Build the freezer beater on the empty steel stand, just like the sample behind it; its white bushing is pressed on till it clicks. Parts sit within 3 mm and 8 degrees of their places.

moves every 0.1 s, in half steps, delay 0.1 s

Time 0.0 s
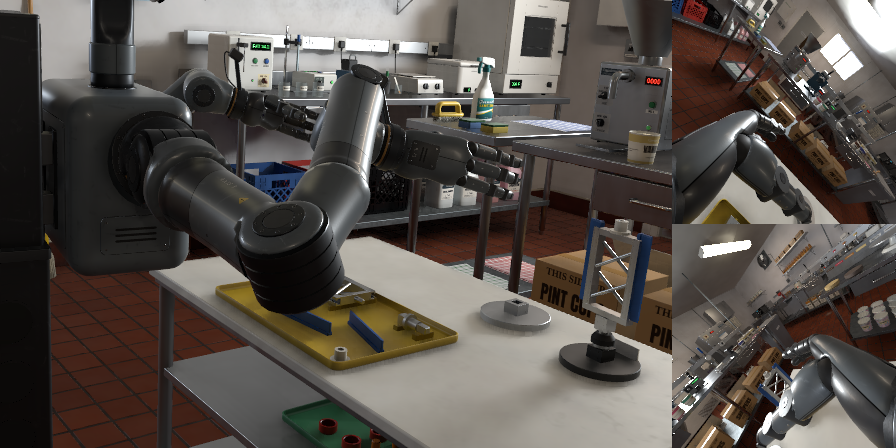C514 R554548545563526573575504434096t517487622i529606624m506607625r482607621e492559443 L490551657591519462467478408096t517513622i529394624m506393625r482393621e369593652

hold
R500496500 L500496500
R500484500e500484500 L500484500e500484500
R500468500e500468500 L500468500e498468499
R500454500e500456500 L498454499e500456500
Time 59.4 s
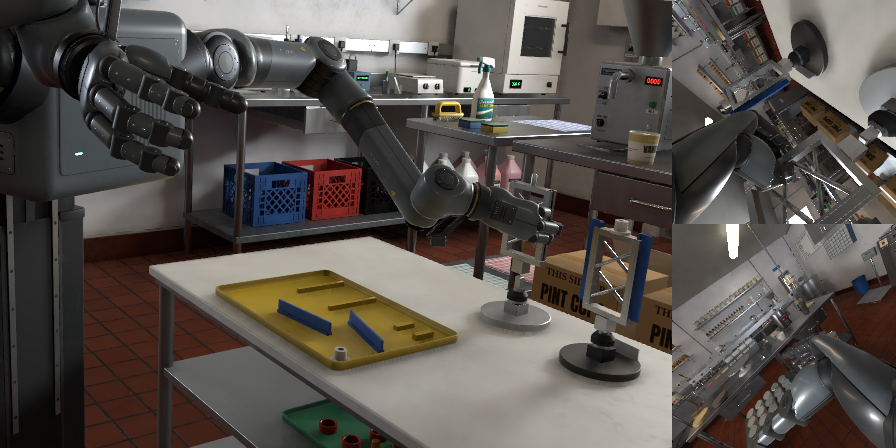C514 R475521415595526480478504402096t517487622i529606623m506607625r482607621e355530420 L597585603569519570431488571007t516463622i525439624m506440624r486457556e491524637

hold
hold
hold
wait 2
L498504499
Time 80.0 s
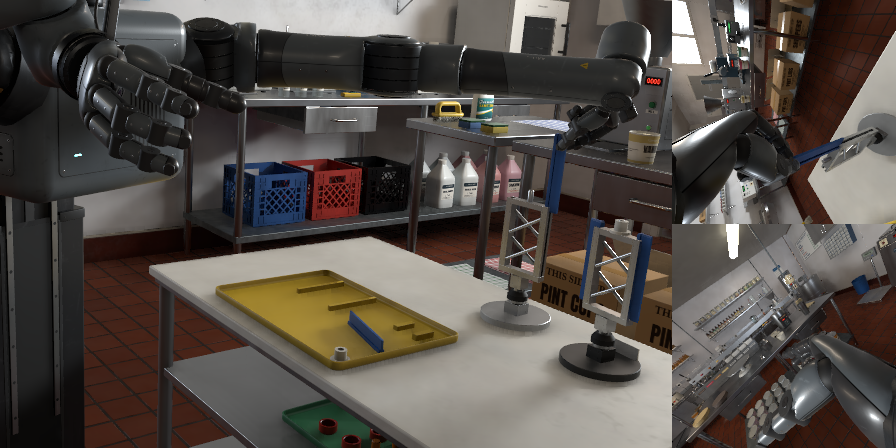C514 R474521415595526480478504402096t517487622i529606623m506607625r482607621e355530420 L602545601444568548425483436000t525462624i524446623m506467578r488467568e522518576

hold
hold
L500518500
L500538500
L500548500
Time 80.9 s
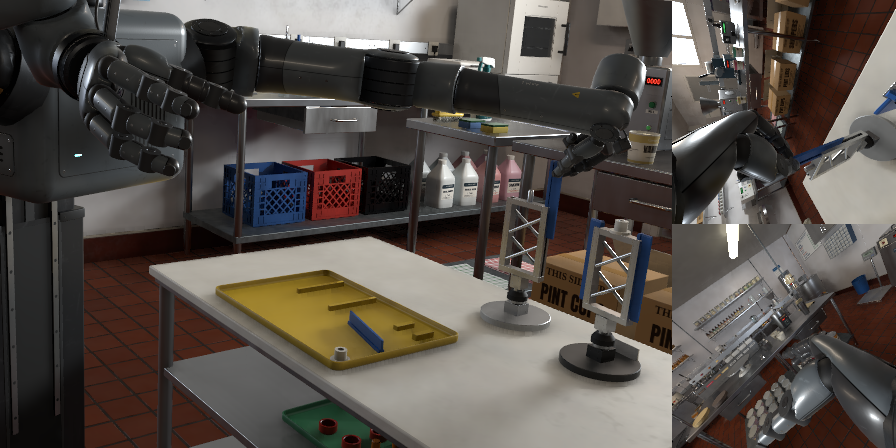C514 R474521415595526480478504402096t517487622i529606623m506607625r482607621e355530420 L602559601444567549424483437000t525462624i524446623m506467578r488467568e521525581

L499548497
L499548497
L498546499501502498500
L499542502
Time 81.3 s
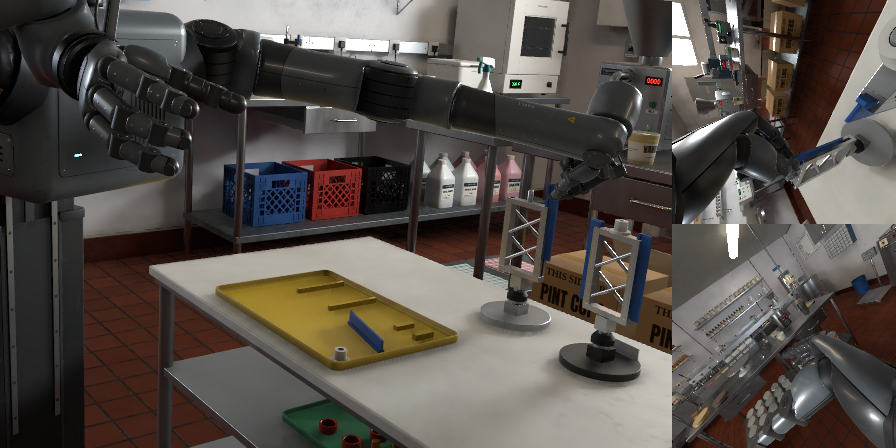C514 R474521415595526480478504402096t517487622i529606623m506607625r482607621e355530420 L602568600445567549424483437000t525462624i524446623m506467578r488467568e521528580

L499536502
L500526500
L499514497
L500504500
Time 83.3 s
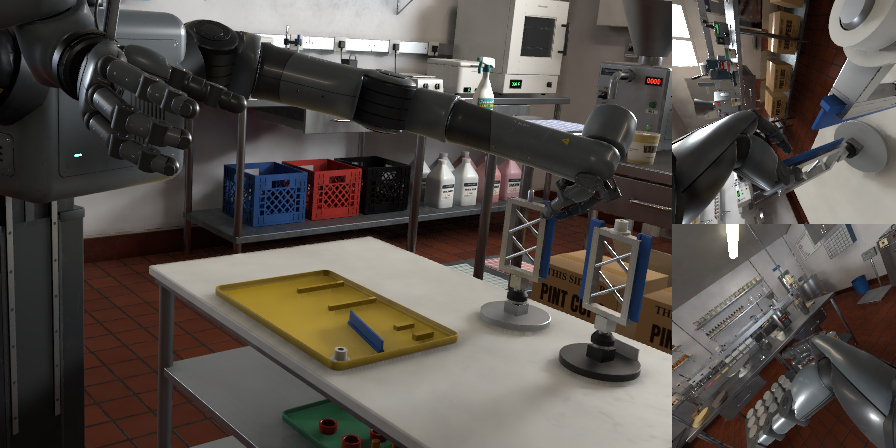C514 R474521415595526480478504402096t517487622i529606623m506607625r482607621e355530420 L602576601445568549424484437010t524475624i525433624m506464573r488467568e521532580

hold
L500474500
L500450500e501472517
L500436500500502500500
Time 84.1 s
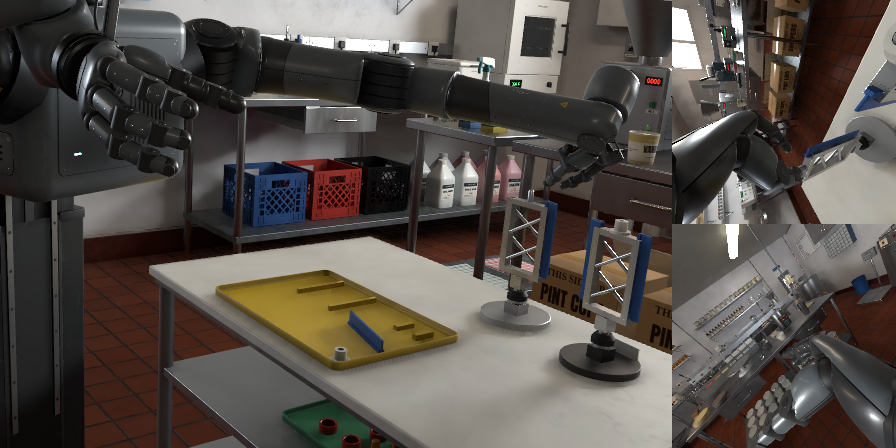C514 R474521415595526480478504402096t517487622i529606623m506607625r482607621e355530420 L598560599447568551422485439010t524475624i525432625m506464573r488467568e520525592

L427534477495506492500
L416552472495506492500
L412558467494508494500
L410560466494508494500e464506563
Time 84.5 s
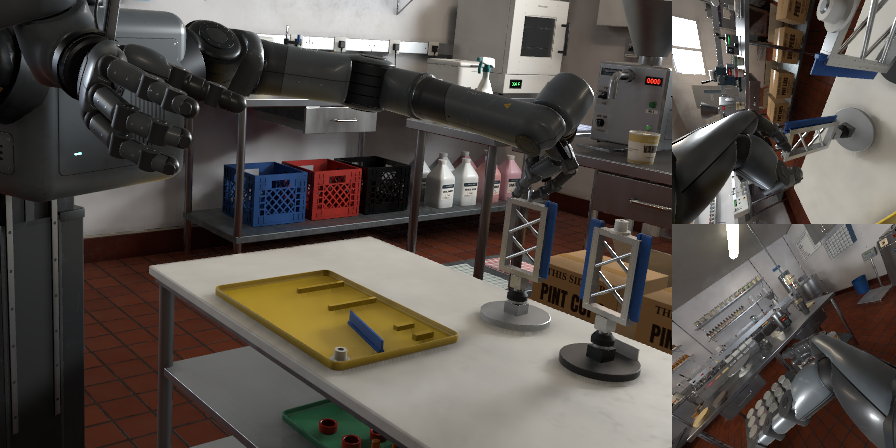C514 R474521415595526480479504402096t517487622i529606623m506607625r482607621e355530420 L584568594454572552418488444010t524475624i525432625m506464573r488467568e514527608

L409562467494506494500e469490551
L409562467494506494500
L409562467494506494500
L409562467494508494500
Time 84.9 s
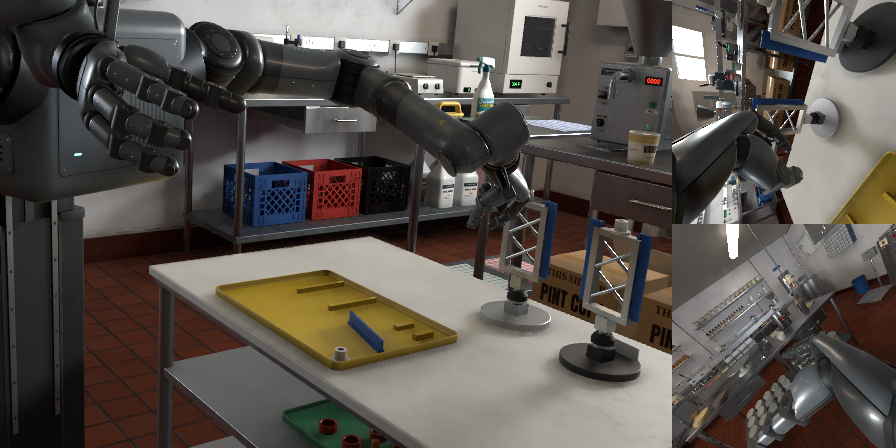C514 R474521415595526480478504402096t517487622i529606623m506607625r482607621e355530420 L565580587462576552414491450010t524475624i525432625m506464573r488467568e507527620

L411564469494508494500
L412564467495508492500
L412562467495508492500
L411560469494508494500
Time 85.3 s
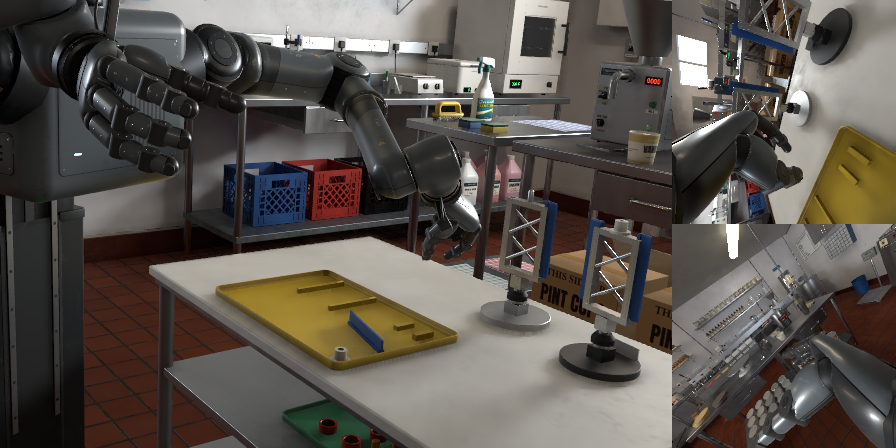C514 R474521415595526480478504402096t517487622i529606623m506607625r482607621e355530420 L544596580471581552410496457010t524475624i525432625m506464573r488467568e502531626

L411560469494506494500
L417556470495506492500
L426550474495508492500e493536496
L444538480496506495500e496526495
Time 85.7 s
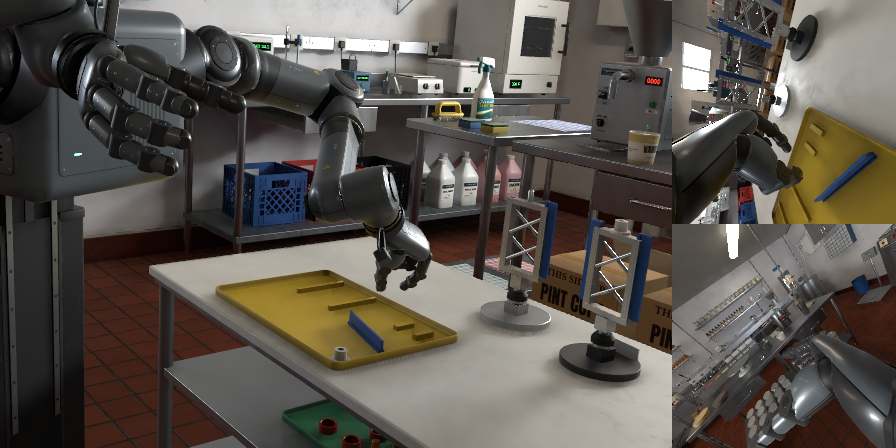C514 R474521415595526480478504402096t517487622i529606623m506607625r482607621e355530420 L527608574479584550407500462010t524475624i525432625m506464573r488467568e500539626

L464524486e500518493
L481514492e501508498
hold
hold
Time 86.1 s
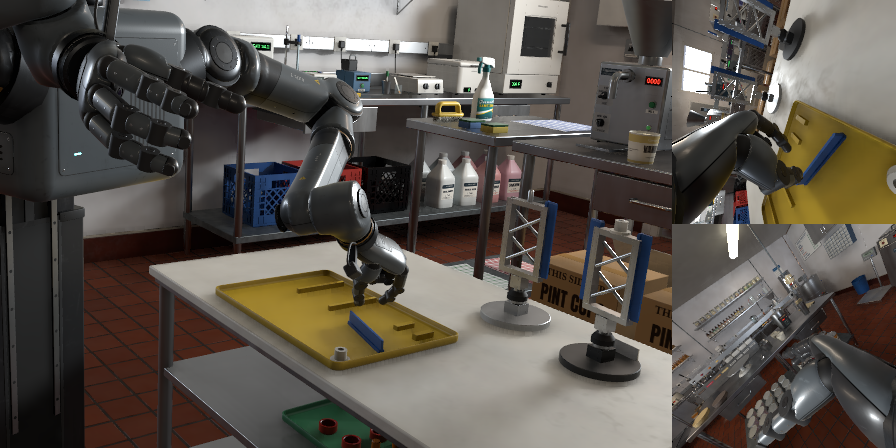C514 R474521415595526480478504402096t517487622i529606623m506607625r482607621e355530420 L521611572481585549407500463010t524475624i525432625m506464573r488467568e500541625

hold
hold
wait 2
L499522497500502500500
L500542496
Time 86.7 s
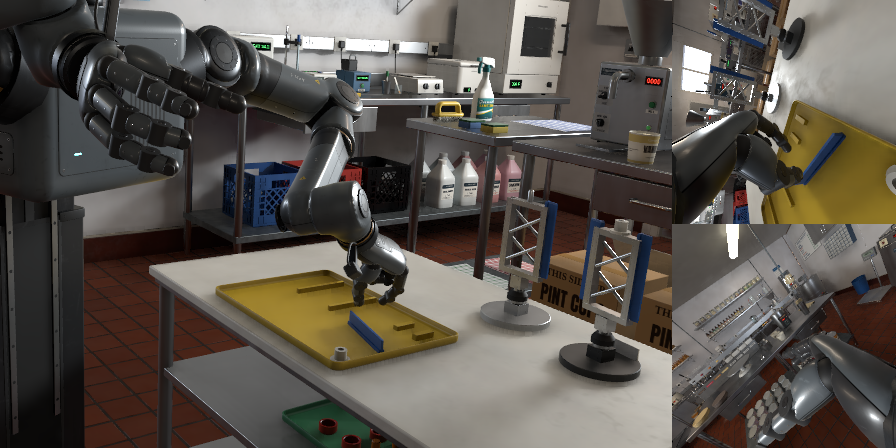C514 R474521415595526480478504402096t517487622i529606623m506607625r482607621e355530420 L522613571481585549407500464010t524475624i525432625m506464573r488467568e500542625

L500548496
L501542498498500499500
L500532500
L500522500
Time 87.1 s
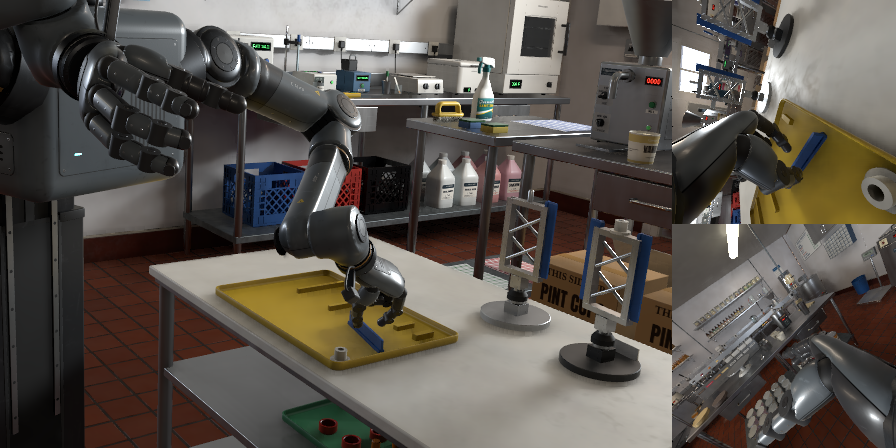C514 R474521415595526480478504402096t517487622i529606623m506607625r482607621e355530420 L522622571481585549407500464010t524475624i525432625m506464573r488467568e499547623

L500512500
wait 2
L500500500
Lt500492500i500503500
Lt499493500i500505499
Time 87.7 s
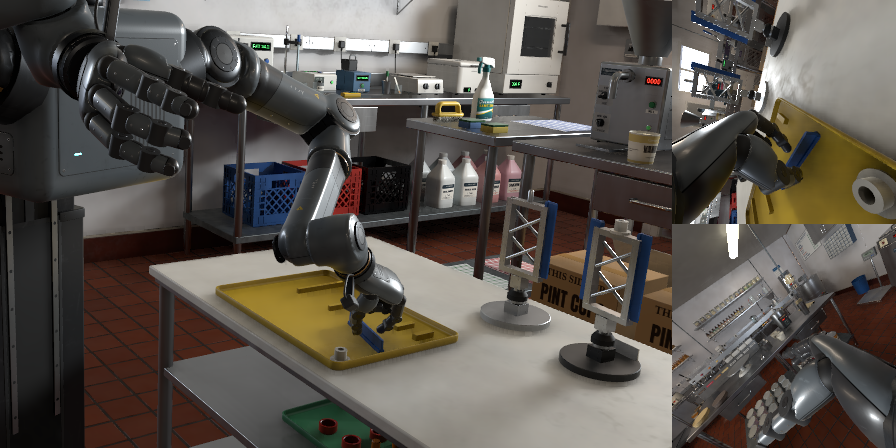C514 R474521415595526480478504402096t517487622i529606623m506607625r482607621e355530420 L522624571481585549407500464010t524474624i525432625m506464573r488467568e499548622

Lt499492500i500505499
Lt500491499i500505499
Li500504499
Li500504499
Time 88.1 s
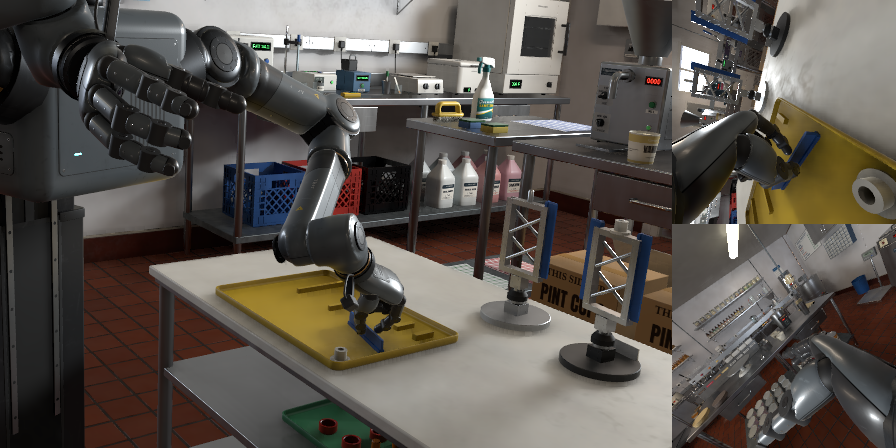C514 R474521415595526480478504402096t517487622i529606623m506607625r482607621e355530420 L522624571481585549407500464000t524464624i525438624m506464573r488467568e499548622

Li500504499
Li500504500
Li500504500
Li500504500
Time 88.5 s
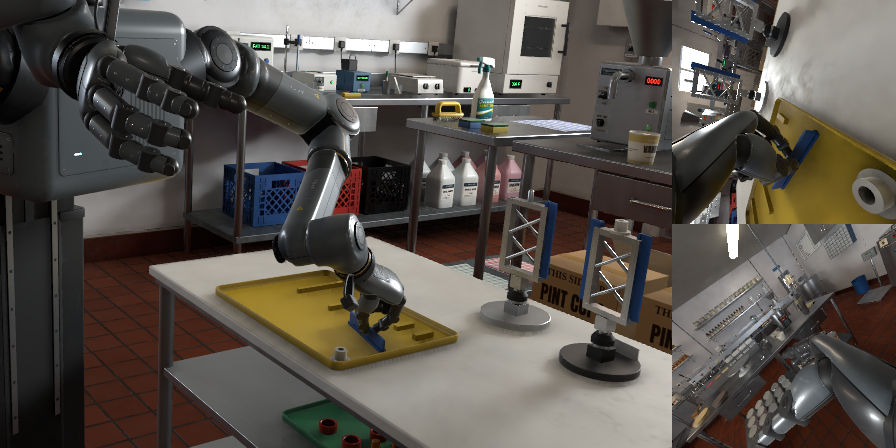C514 R474521415595526480478504402096t517487622i529606623m506607625r482607621e355530420 L522624571481585549407500464000t524461624i524442623m506464573r488467568e499548622

Lt500499500i500505498
Lt500498499i499507497
Lt500496499
L500496500t500494498i499507497
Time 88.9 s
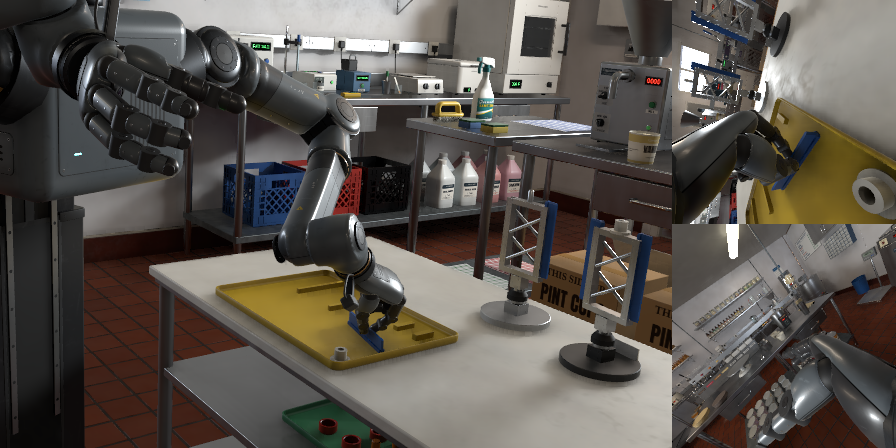C514 R474521415595526480478504402096t517487622i529606623m506607625r482607621e355530420 L522623571481585549407500464000t524462624i524445623m506464573r488467568e499548622

L500474500t501493498
L503448499
L508428498497500498500e506458513
L517414496493498496500e506446516
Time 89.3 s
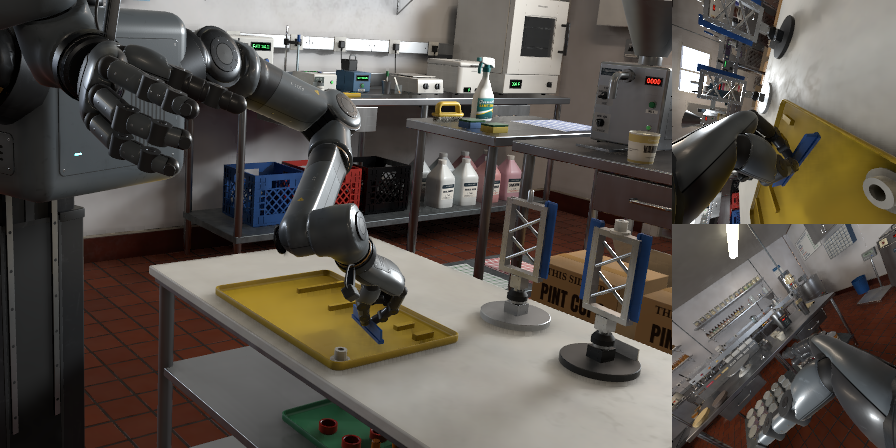C514 R474521415595526480478504402096t517487622i529606623m506607625r482607621e355530420 L522616571481585549407500464000t524462624i524446622m506464573r488467568e499543624

L525406495490498493500e504440517
L532400492487498491500e499434521
L536398492485496490500e495432518
L536400492484496492500e492436516
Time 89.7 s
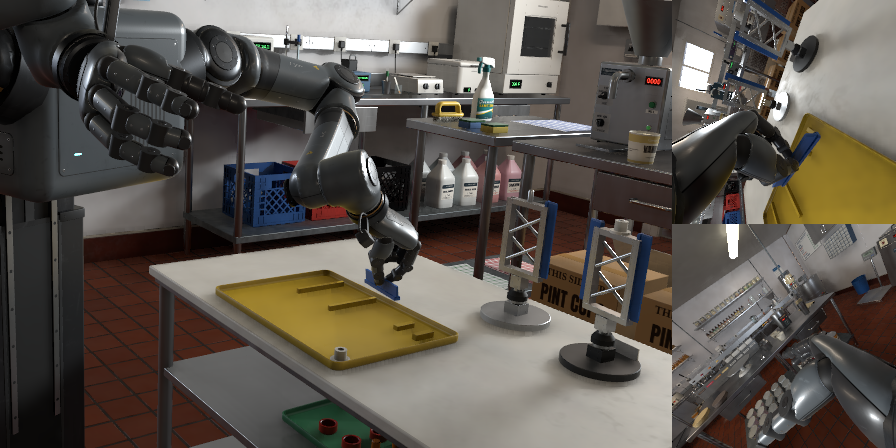C514 R474521415595526480478504402096t517487622i529606623m506607625r482607621e355530420 L528596569486590540407502463000t524462624i524446622m506464573r488467568e499529629

L533406493485498493500e485474516
L530410493487498491500e483500515
L531408496487496491500e488490511
L534402496487496491500e490446508
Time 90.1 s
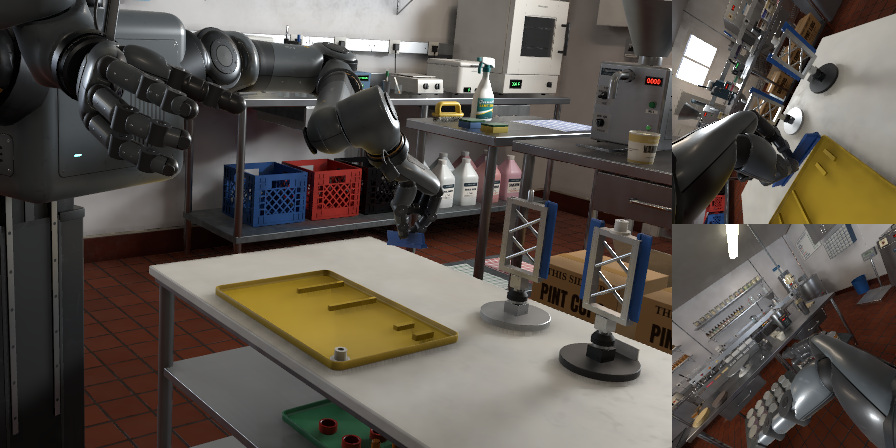C514 R474521415595526480478504402096t517487622i529606623m506607625r482607621e355530420 L535576567491595530408503460000t524462624i524446622m506464573r488467568e496524632

L538400496483496489500e484420511
L540400497482496488500e477426509
L543408504480496487500e474458514
L546416510476496485500e475500520
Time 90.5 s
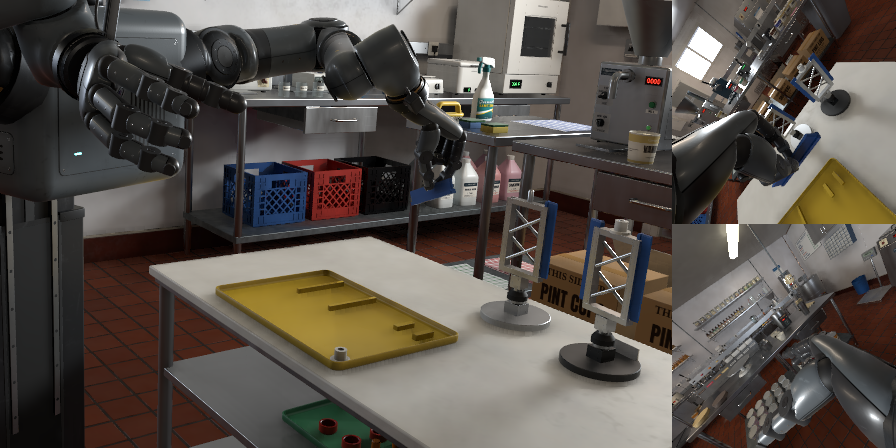C514 R474521415595526480478504402096t517487622i529606623m506607625r482607621e355530420 L544554566498599517410505457000t524462624i524446622m506464573r488467568e492510635

L547430519473496483500e479538522
L551442528470494480500e483570520
L551460535470494480500e482588517
L549478541470494480500e472588518
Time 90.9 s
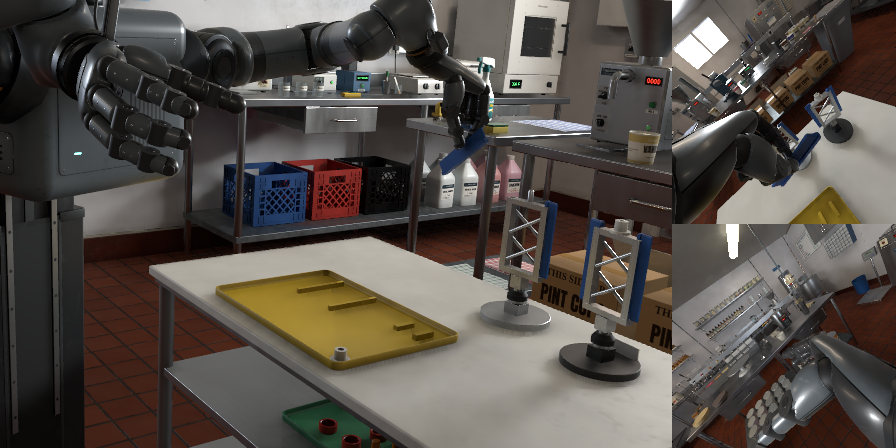C514 R474521415595526480479504402096t517487622i529606623m506607625r482607621e355530420 L554540569509599496412506453000t524462624i524446622m506464573r488467568e488523639

L546490547470494480500
L543498552470492480500
L540504557468492479500
L539506561469494478500
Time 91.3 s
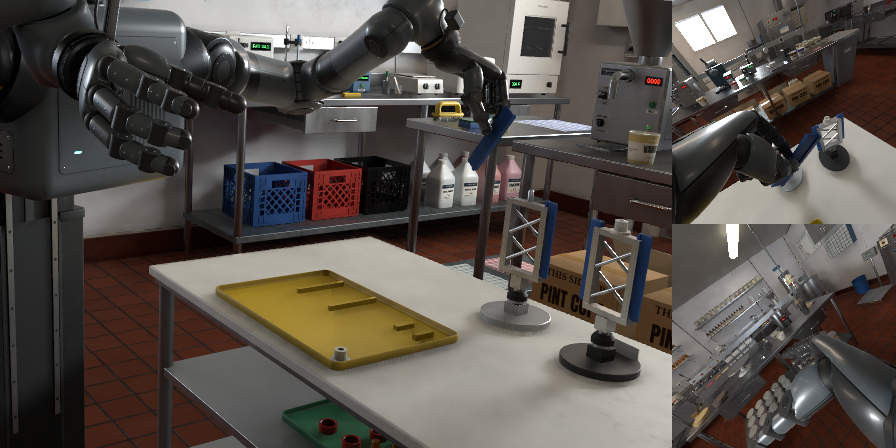C514 R474521415595526480479504402096t517487622i529606623m506607625r482607621e355530420 L565538579523594474415506447000t524462624i524446622m506464573r488467568e479541641

L536508569471494479500
L534508577470494480500e448566495
L531510584470494480500e448562492
L527514591470492480500e450562485
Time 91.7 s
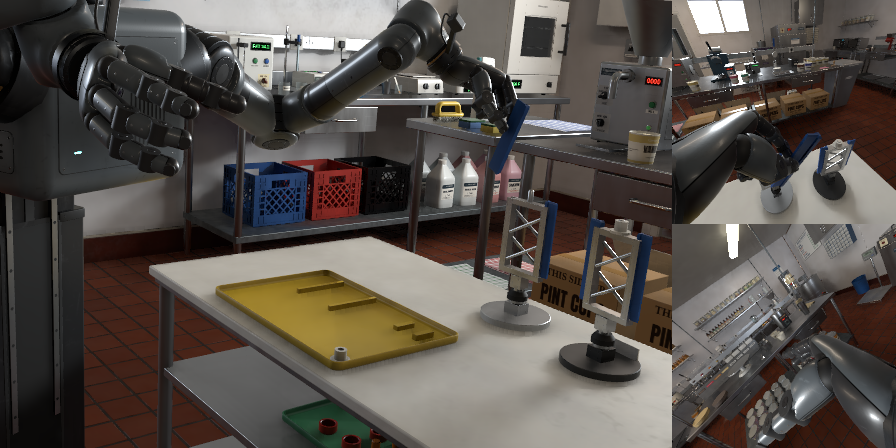C514 R474521415595526480479504402096t517487622i529606623m506607625r482607621e355530420 L573539594537581454418506443000t524462624i524446622m506464573r488467568e468556640

L524516599470492480500e454558480
L521518604470494480500e459548478
L520522598471494482500e468540479
L517528585476494485500
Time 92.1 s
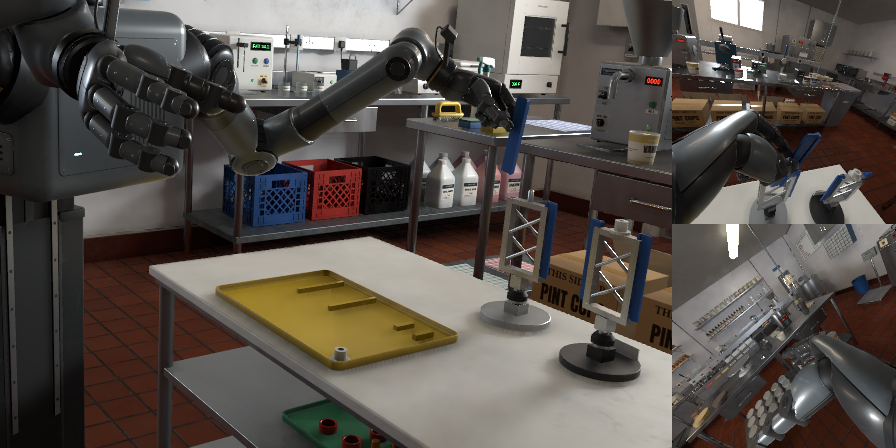C514 R474521415595526480478504402096t517487622i529606623m506607625r482607621e355530420 L579542612548565441421503439000t524462624i524446622m506464573r488467568e461565637

L511530557483496489500
L505530525
L501522506
hold
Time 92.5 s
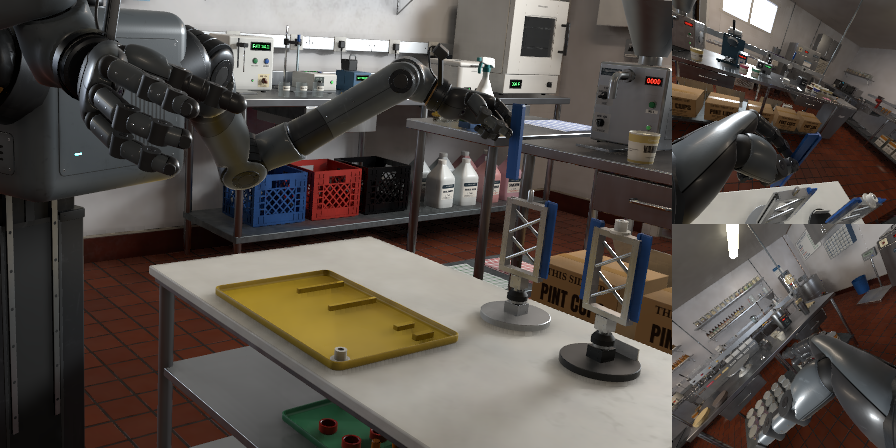C514 R474521415595526480478504402096t517487622i529606623m506607625r482607621e355530420 L582548624555553435423501436000t524462624i524446622m506464573r488467568e457571633

L499502497
hold
hold
hold
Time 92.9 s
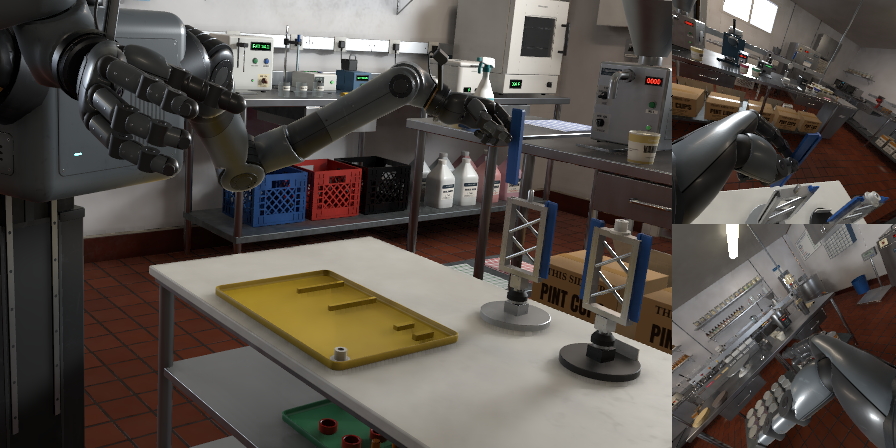C514 R474521415595526480478504402096t517487622i529606623m506607625r482607621e355530420 L582549624555553435423501436000t524462624i524446622m506464573r488467568e457571633

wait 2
L502506501497504501500
L502512501493508503500
L502514501492510505500
L503514502495510504500
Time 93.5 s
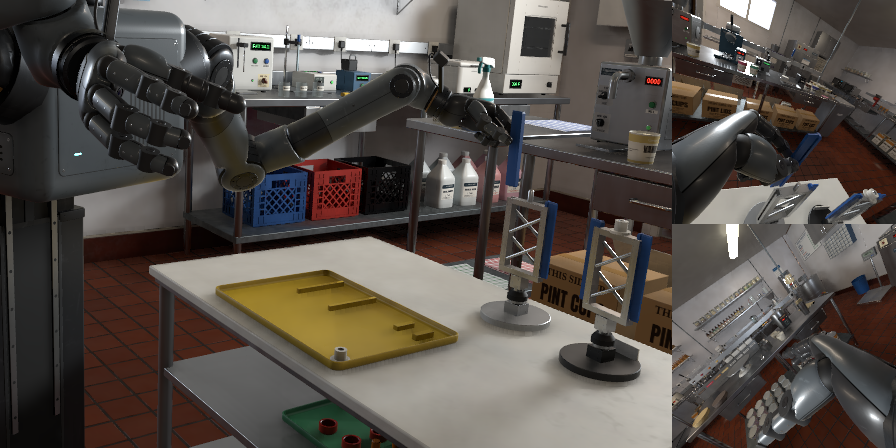C514 R474521415595526480478504402096t517487622i529606623m506607625r482607621e355530420 L582551624551552432421498439000t524462624i524446622m506464573r488467568e458570633

L503512502496508502500
L502508501496506502500
hold
hold
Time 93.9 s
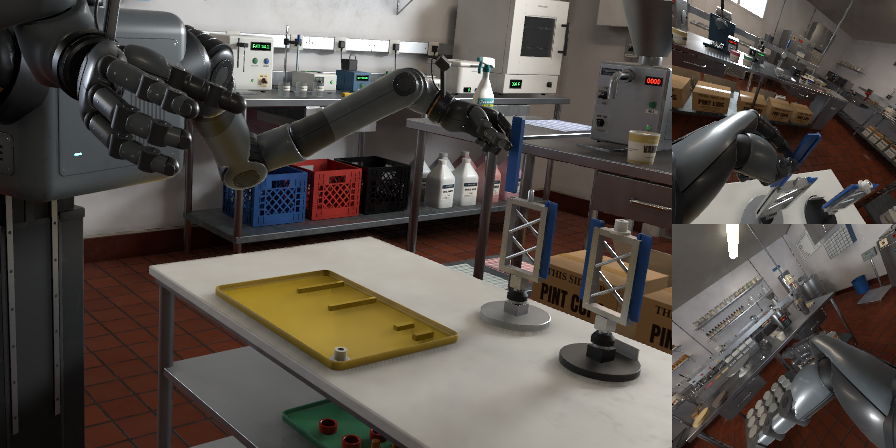C514 R474521415595526480478504402096t517487622i529606623m506607625r482607621e355530420 L582553624546551427417495444000t524462624i524446622m506464573r488467568e458570634

hold
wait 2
L500508500499502502500
L500514500
L500514500
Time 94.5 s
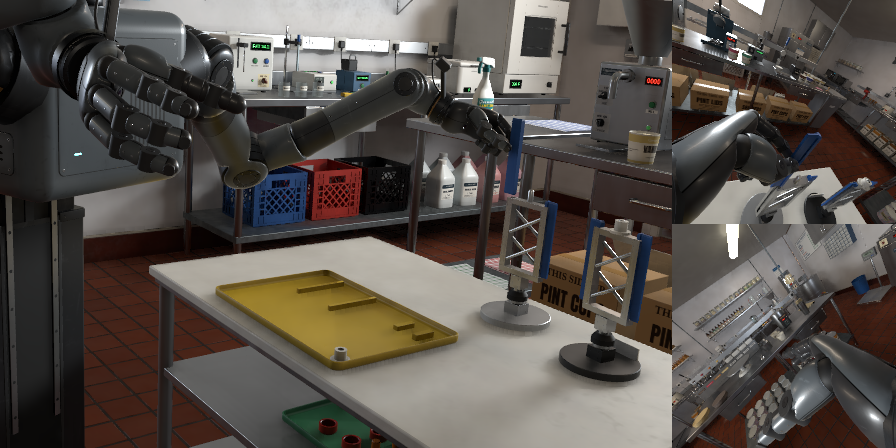C514 R474521415595526480478504402096t517487622i529606623m506607625r482607621e355530420 L582555624545551427417494445000t524462624i524446622m506464573r488467568e458570634

L500512500
L500510500
L500508500
hold
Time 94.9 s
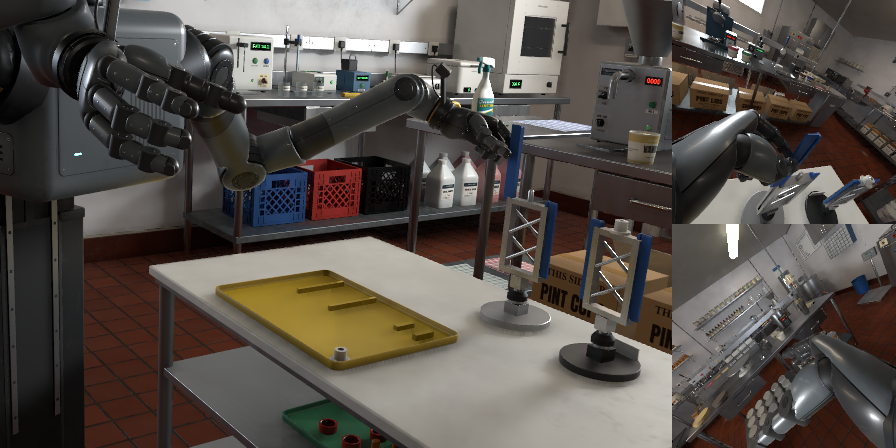C514 R474521415595526480478504402096t517487622i529606623m506607625r482607621e355530420 L582557624545551427417494445000t524462624i524446622m506464573r488467568e458570633

hold
hold
L498520499
L497540501
L499548502
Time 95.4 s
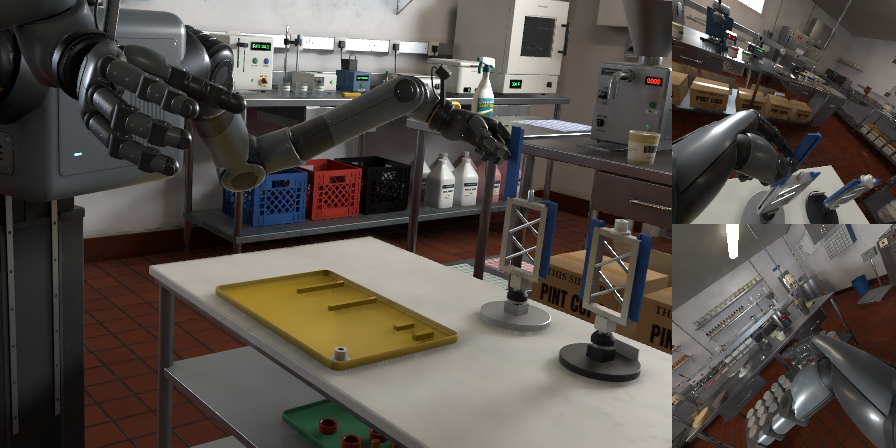C514 R474521415595526480478504402096t517487622i529606623m506607625r482607621e355530420 L582558624545551427417494445000t524462624i524446622m506464573r488467568e457571633

L500548500503500499500
L500550500
L500548500
L500548500
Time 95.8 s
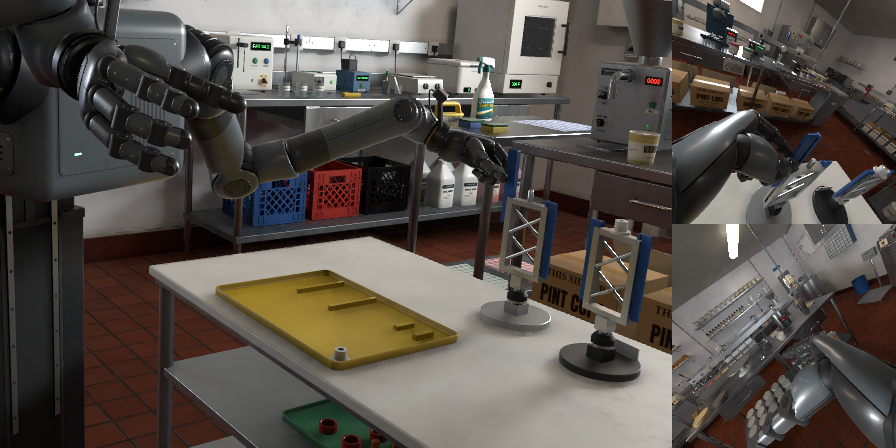C514 R474521415595526480478504402096t517487622i529606623m506607625r482607621e355530420 L582570624545551427417495445000t524462624i524446622m506464573r488467568e454575630

L499546502
L499548502
L498548499
L500544500
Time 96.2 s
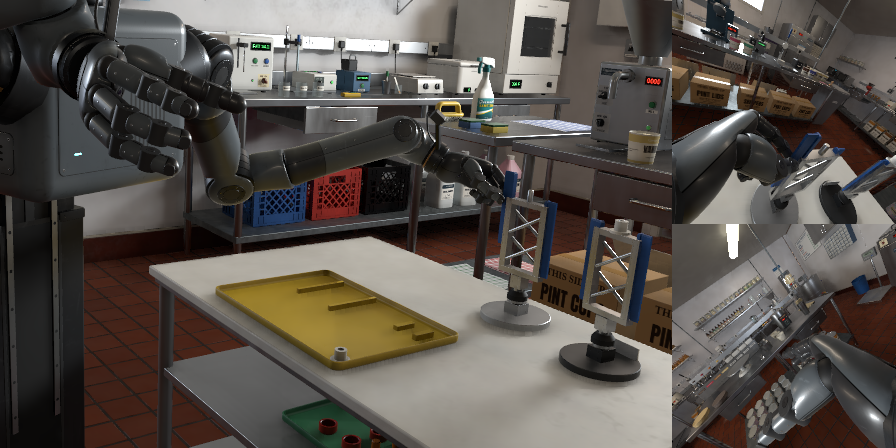C514 R474521415595526480478504402096t517487622i529606623m506607625r482607621e355530420 L582581624545551427417495445000t524462624i524446622m506464573r488467568e453577627

L500538500500498500500
L500526500
L500514500
hold
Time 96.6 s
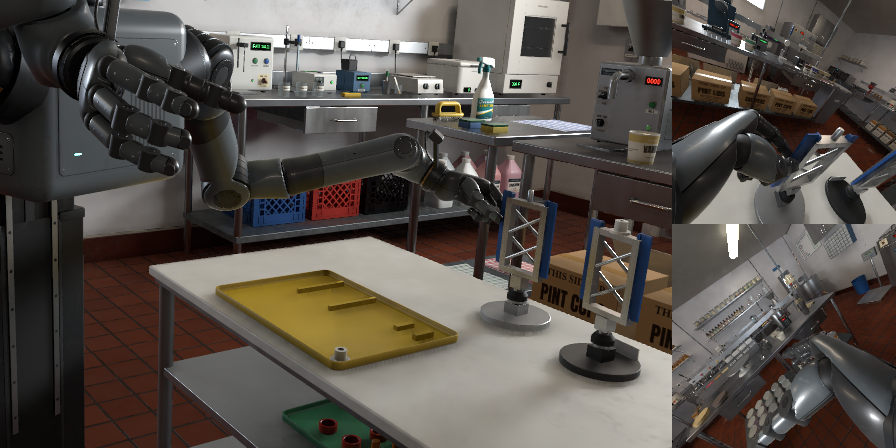C514 R474521415595526480478504402096t517487622i529606623m506607625r482607621e355530420 L582588624546551428417495444000t524462624i524446622m506464573r488467568e452579626

L498506499
hold
hold
hold
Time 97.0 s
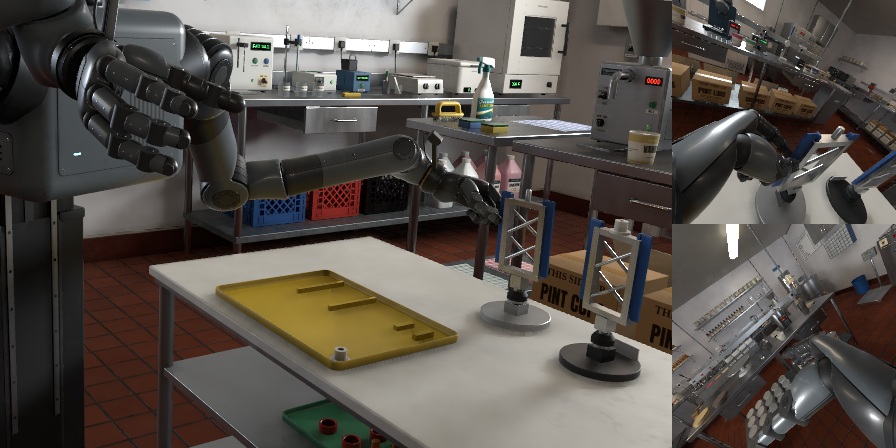C514 R474521415595526480478504402096t517487622i529606623m506607625r482607621e355530420 L582588624546551428417495444000t524462624i524446622m506464573r488467568e452579626

Lt500506500i500497500
Lt503507500
Lt505507500i500497500
Lt502509500i500497500
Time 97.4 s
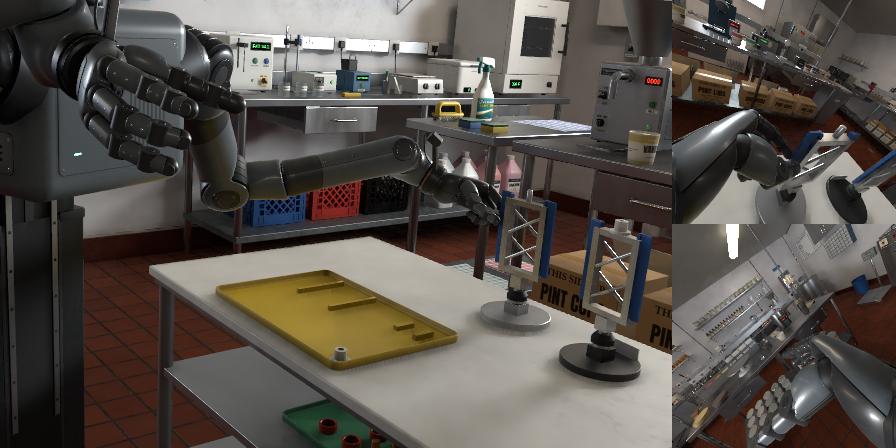C514 R474521415595526480478504402096t517487622i529606623m506607625r482607621e355530420 L582589624546551428417495444000t527468624i524443622m506464573r488467568e452579625

L500498500t499509500i500497500
Lt497510500i500495501
Lt497508500i501494501
Li501494501
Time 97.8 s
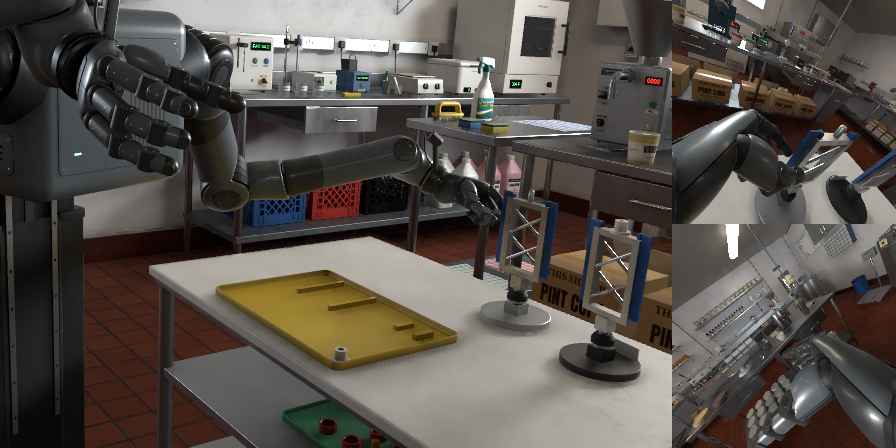C514 R474521415595526480478504402096t517487622i529606623m506607625r482607621e355530420 L582588624546551428417495444011t525479624i525438623m506464573r488467568e452579625

Lt499502500i501494501
Li501493501
Li501494501
Li501494501
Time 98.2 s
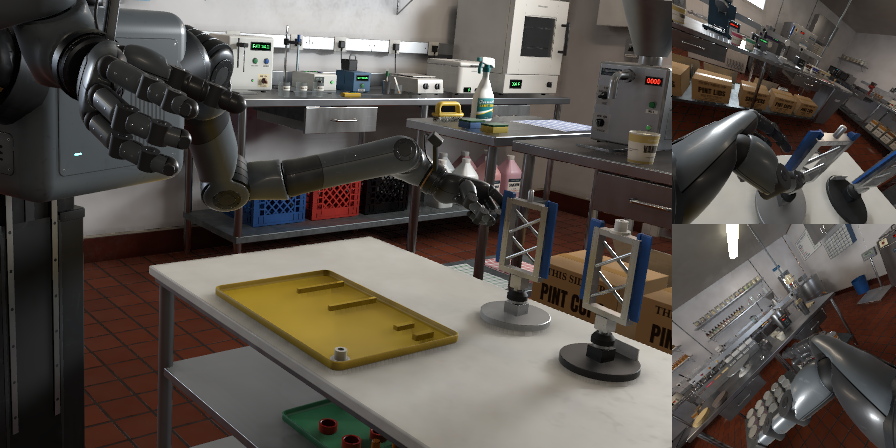C514 R474521415595526480478504402096t517487622i529606623m506607625r482607621e355530420 L582588624546551428417495444018t524481624i526430624m506464573r488467568e452579625

L498498503i500496501
L489486517i500497500
L478474531
L466470538502502501500
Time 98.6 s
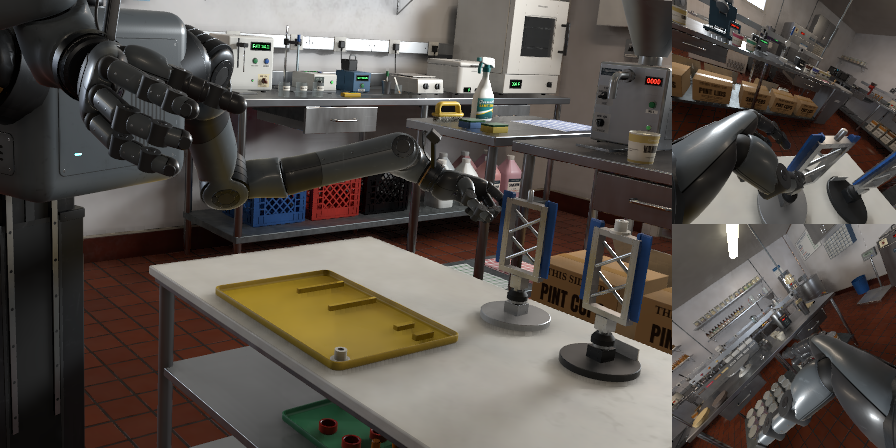C514 R474521415595526480478504402096t517487622i529606623m506607625r482607621e355530420 L580586628546551428417495444020t524481624i526426625m506464573r488467568e450578627

L459472531504504500500
L449494491506510502500e454490513
L442520450509516501500
L439534429511520502500
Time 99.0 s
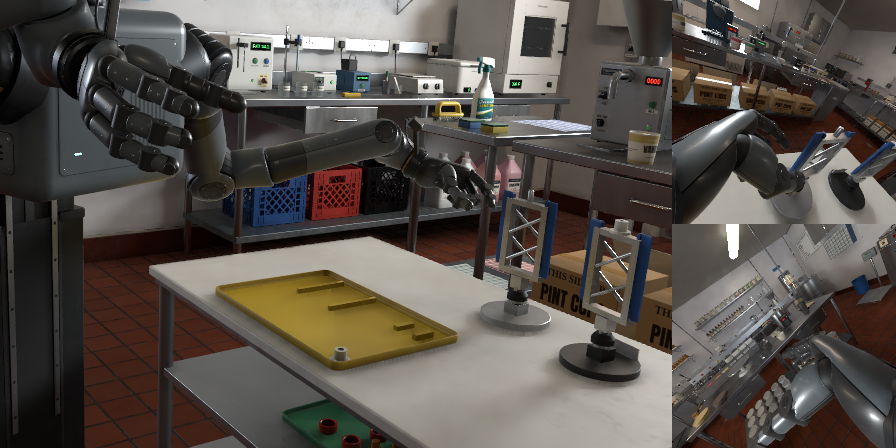C514 R474521415595526480478504402096t517487622i529606623m506607625r482607621e355530420 L569585627541555427414497449020t524481624i526426624m506464573r488467568e441576630

L437536424512522503500
L437536424513522501500
L437538424512522500500
L438538422511522502500
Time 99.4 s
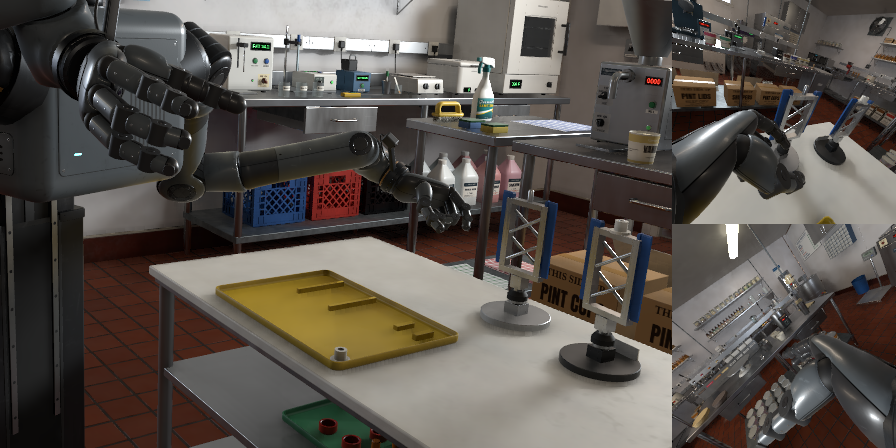C514 R474521415595526480478504402096t517487622i529606623m506607625r482607621e355530420 L555593610529563428407501463020t524481624i526426624m506464573r488467568e428577626

L438536422511522502500
L439536425512522503500
L439538425512522503500
L438536422511522502500
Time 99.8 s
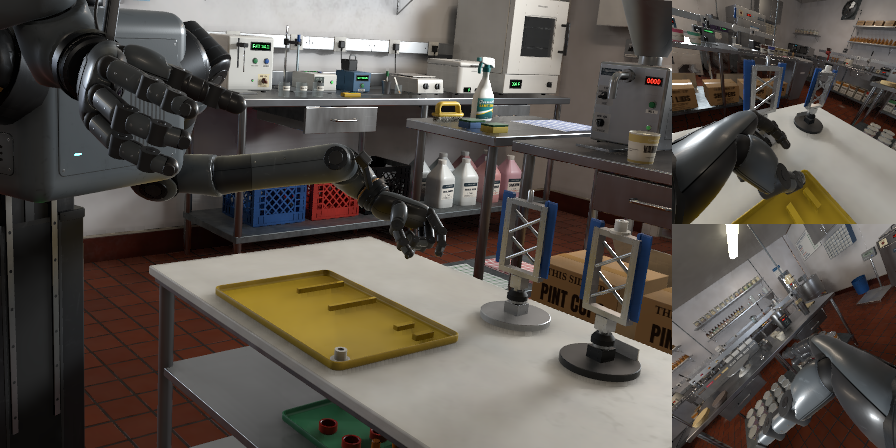C514 R474521415595526480478504402096t517487622i529606623m506607625r482607621e355530420 L541601594517570430402502478020t524481624i526426624m506464573r488467568e418576623

L438536422511522502500
L437536424512522503500
L437536424512522503500
L438536422511520502500
